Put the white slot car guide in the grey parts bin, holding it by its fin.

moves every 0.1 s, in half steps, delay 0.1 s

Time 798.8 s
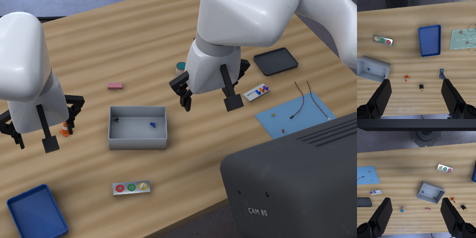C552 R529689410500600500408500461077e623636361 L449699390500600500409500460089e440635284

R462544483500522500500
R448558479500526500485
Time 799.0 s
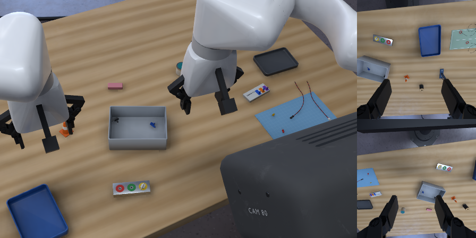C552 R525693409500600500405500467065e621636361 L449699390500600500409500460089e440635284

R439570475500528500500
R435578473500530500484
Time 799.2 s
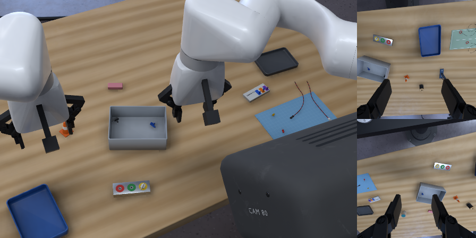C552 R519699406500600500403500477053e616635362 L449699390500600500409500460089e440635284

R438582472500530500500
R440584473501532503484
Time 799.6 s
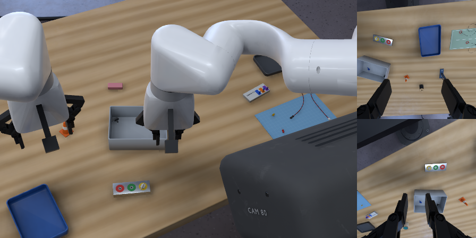C552 R507716401500600500400500499029e604634363 L449699390500600500409500460089e440635284

R455592482499530502500
R462594483499530502500
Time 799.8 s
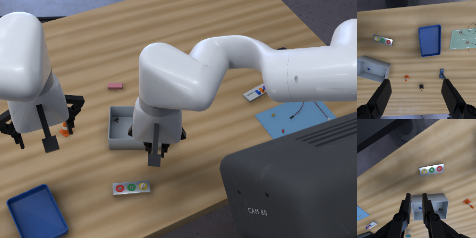C552 R502725399501600500400501509018e598634363 L449699390500600500409500460089e440635284

R472586490501530503500
R482574492502530501500
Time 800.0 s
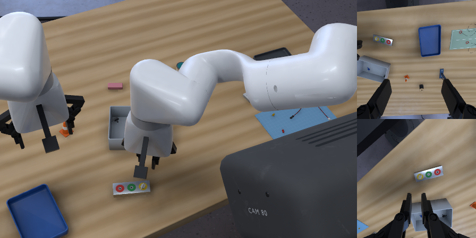C552 R500732398501600500401501517018e595634364 L449699390500600500409500460089e440635284

R489556495501528503500
R495540498499522502500
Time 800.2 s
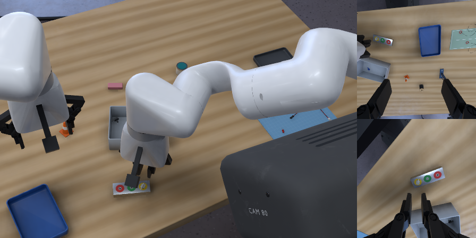C552 R498740397501600500404501529018e589635364 L448699390500600500409500460089e440635284

R500522500499516502500
hold
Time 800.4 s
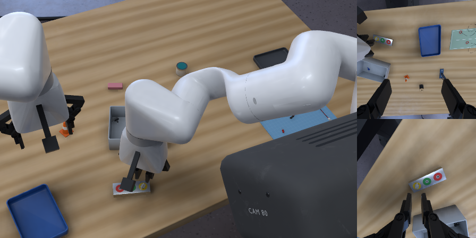C552 R498743397501600500406501535018e587636364 L449699390500600500409500460089e440635284

hold
R500500500
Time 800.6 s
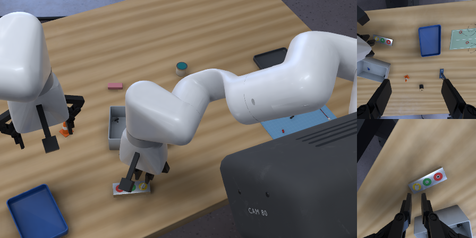C552 R498743397500600500407500536018e587636364 L449699390500600500409500460089e440635284

hold
R500504500
R499516502
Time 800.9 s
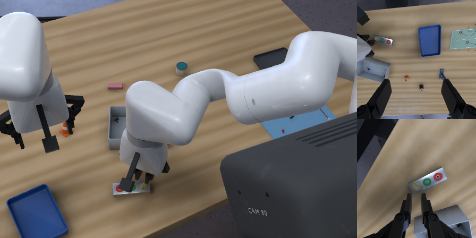C552 R498743397500600500407500536018e587636364 L449699390500600500409500460089e440635284

R500530500
R500540500
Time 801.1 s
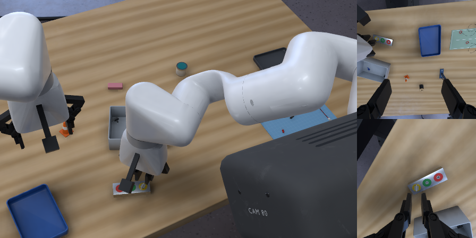C552 R498746397500600500407500536018e586636365 L449699390500600500409500460089e440635284

R500538500
R502530501
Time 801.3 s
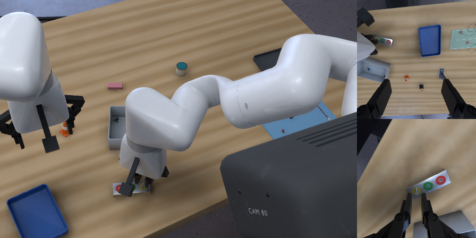C552 R498749397500600500407500536018e585636365 L449699390500600500409500460089e440635284

R500516500502502501500
hold
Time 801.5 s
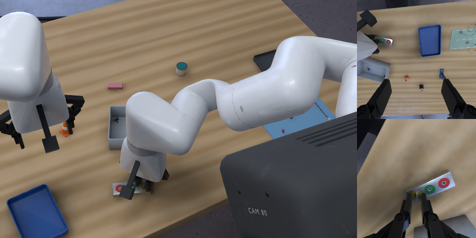C552 R498752397500600500407500536018e583637365 L449699390500600500409500460089e440635284

hold
hold
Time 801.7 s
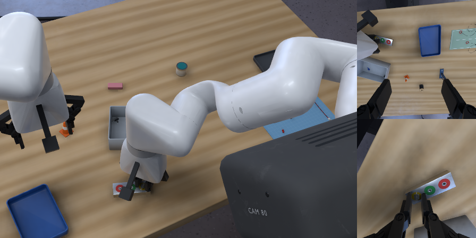C552 R498752397500600500407500536018e582637365 L449699390500600500409500460089e440635284

R500500500500500500482
hold
hold
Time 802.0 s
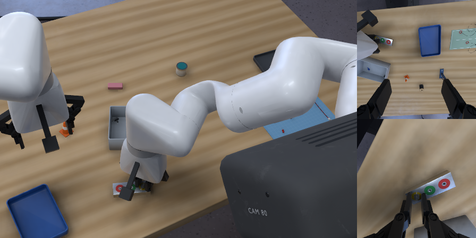C552 R498752397500600500407500536018e582637365 L449699390500600500409500460089e440635284

hold
hold
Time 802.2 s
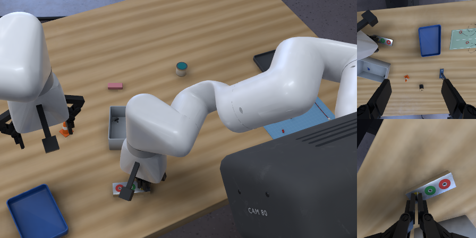C552 R497752397500600501407500536001e583637365 L449699390500600500409500460089e440635284

hold
hold
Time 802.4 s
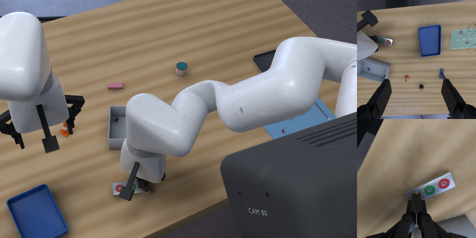C552 R498752397500600500407500536001e583637365 L449699390500600500409500460089e440635284

hold
R500490500
R500478500
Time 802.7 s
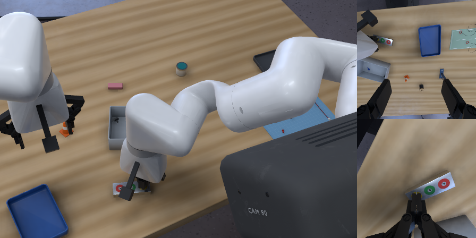C552 R498752397501600500407500536001e583637365 L449699390500600500409500460089e440635284

R498456505
R497444516
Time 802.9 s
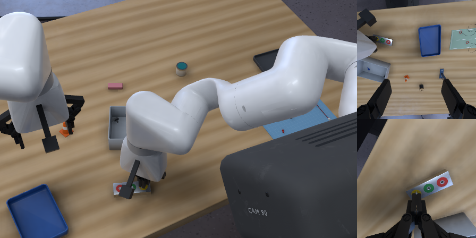C552 R498749397500600500407500536001e584637365 L449699390500600500409500460089e440635284

R492440547
R491452575
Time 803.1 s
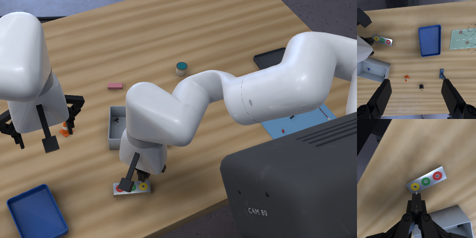C552 R497743399500600501407499536001e586636365 L449699390500600500409500460089e440635284

R488468595
R485480601
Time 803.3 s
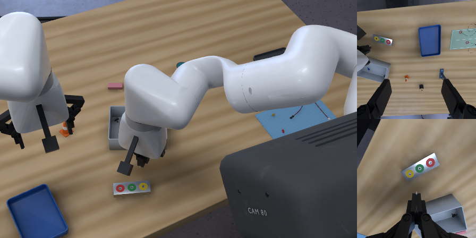C552 R496738410500600500407500536001e585636367 L449699390500600500409500460089e440635284

R486490605
R488496604e452520524
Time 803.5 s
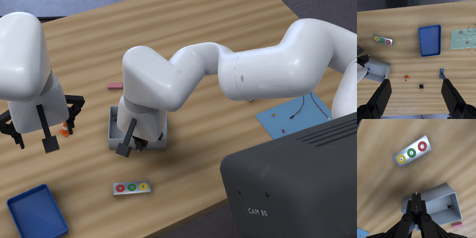C552 R495737421501600500407500536001e580638369 L449699390500600500409500460089e440635284

R487500593e454522523
R488506576e460522521
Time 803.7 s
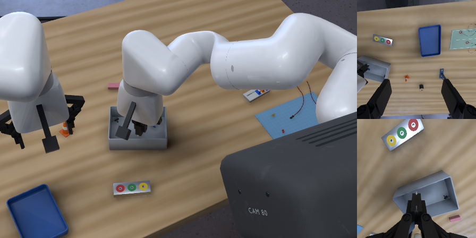C552 R494737430500600500407500536001e575640372 L449699390500600500409500460089e440635284

R493508556
R495508540
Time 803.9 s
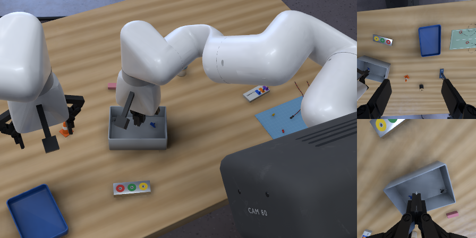C552 R493738435501600500407500536001e573641373 L449699390500600500409500460089e440635284

R497506521
hold
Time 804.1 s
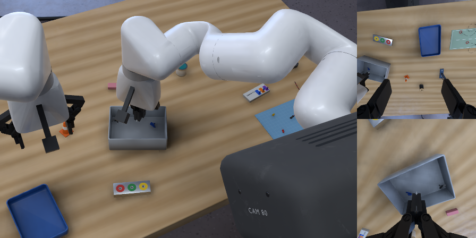C552 R492738439500600500407500536001e571643375 L449699390500600500409500460089e440635284

hold
hold
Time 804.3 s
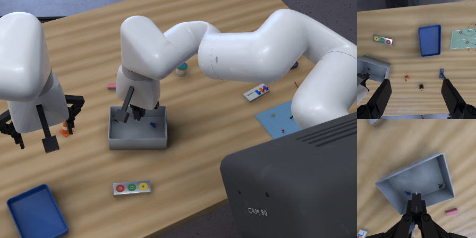C552 R492739439500600500407500536001e571643375 L449699390500600500409500460089e440635284

R500514500
R500530500
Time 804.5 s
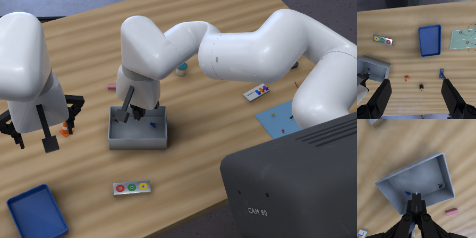C552 R492739439500600500407500536001e571643375 L449699390500600500409500460089e440635284

R501550498
R500556500
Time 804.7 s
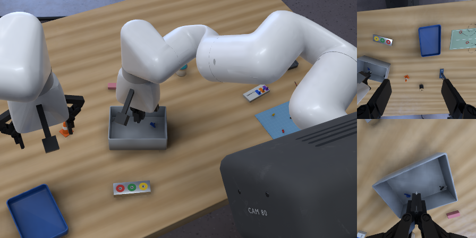C552 R492742439501600500407500536001e570644375 L449699390500600500409500460089e440635284

R500554500
R500544500
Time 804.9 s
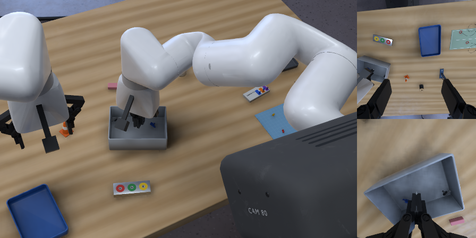C552 R493750439501600500407501536001e567646377 L449699390500600500409500460089e440635284

R498524499
R498512499
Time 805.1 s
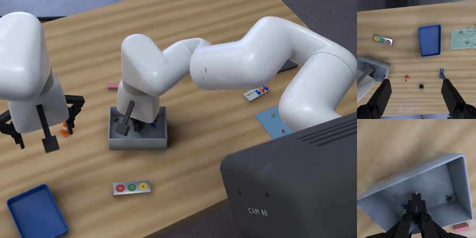C552 R492752439500600500407500536001e566646377 L449699390500600500409500460089e440635284

hold
hold
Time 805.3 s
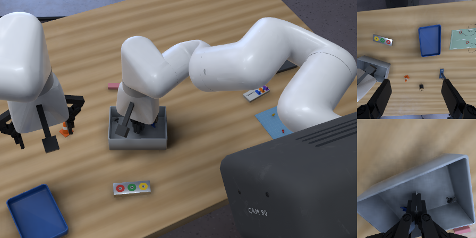C552 R492753439500600500407500536001e566646377 L449699390500600500409500460089e440635284

hold
R500502500500500500516
hold
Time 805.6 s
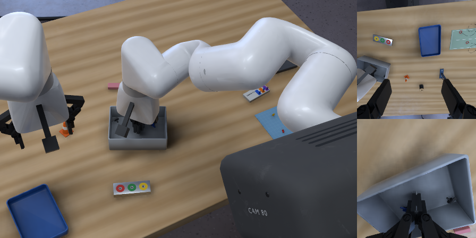C552 R492753439500600500407500536001e566646377 L449699390500600500409500460089e440635284

hold
hold
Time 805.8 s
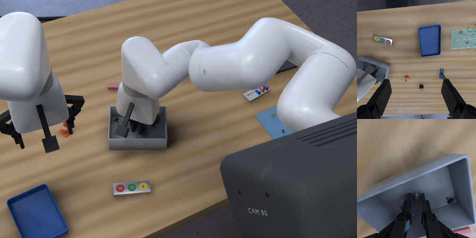C552 R492753439500600500407500536022e566646377 L449699390500600500409500460089e440635284

R500488500500500500506
R500466500
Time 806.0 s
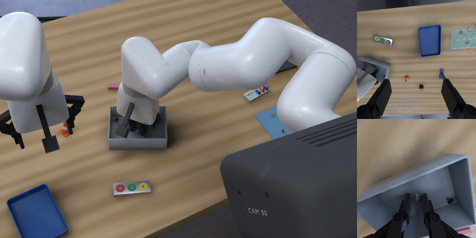C552 R492753439500600500407500536024e566646377 L449699390500600500409500460089e440635284

R499436502499500502522
R500410500
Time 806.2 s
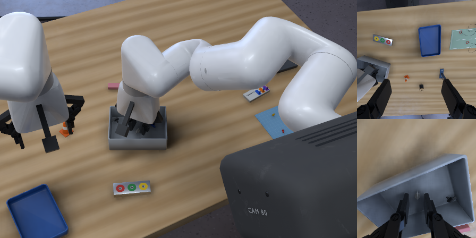C552 R492749439500600500407500536030e568645377 L449699390500600500409500460089e440635284

R500398500500500500540
R498396499500500500540
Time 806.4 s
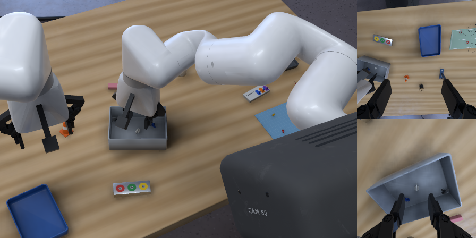C552 R492740439499600500407499536052e572643375 L449699390500600500409500460089e440635284

R500416500
R502440501
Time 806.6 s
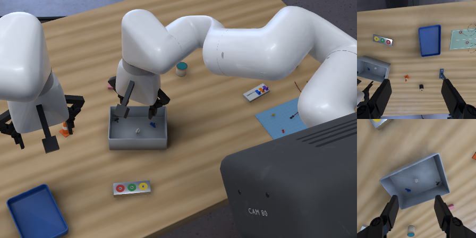C552 R492732439499600500407499536076e573642375 L449699390500600500409500460089e440635284

R500462500
hold
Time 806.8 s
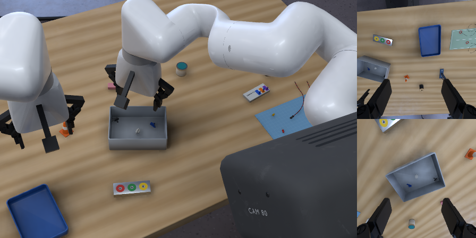C552 R492725439499600500407499536089e575641374 L449699390500600500409500460089e440635284

hold
hold
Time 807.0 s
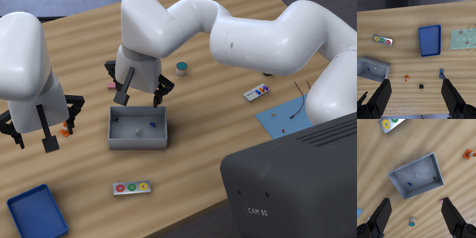C552 R492723439499600500407499536089e575641374 L449699390500600500409500460089e440635284

hold
hold
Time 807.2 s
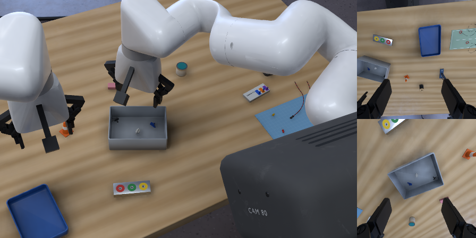C552 R492723439500600500407500536089e575641374 L449699390500600500409500460089e440635284

hold
hold
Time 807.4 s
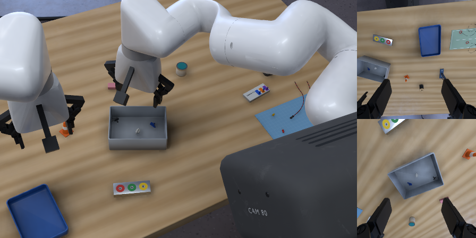C552 R492723439500600500407500536089e575641374 L449699390500600500409500460089e440635284

hold
hold
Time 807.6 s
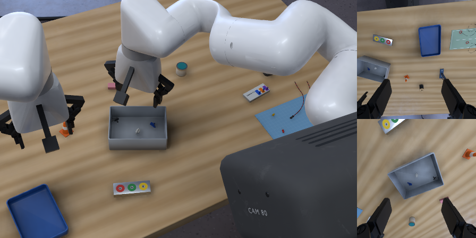C552 R492723439500600500407500536089e575641374 L449699390500600500409500460089e440635284

hold
hold
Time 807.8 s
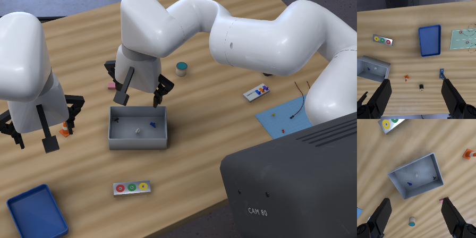C552 R492723439500600500407500536089e575641374 L449699390500600500409500460089e440635284

done
